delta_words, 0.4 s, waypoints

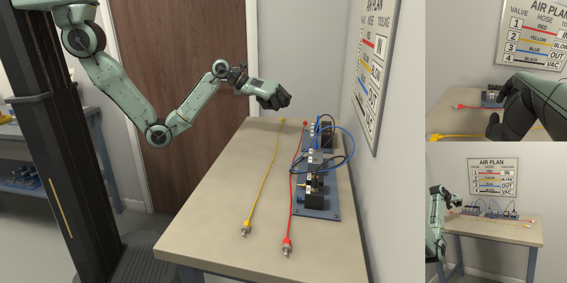R 223 311 995, 46 86 21, 71 -21 -67, 14, tips 22 33 129, 23 80 131, 8 52 90, -13 48 79. Camera 411, -4 39 92, 100 9 0

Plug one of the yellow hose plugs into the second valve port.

R right 23 down 54 away 81 tipnear 13 ccw 18 tipleft 17 open 1t500500500i500500500m500500500r500500500
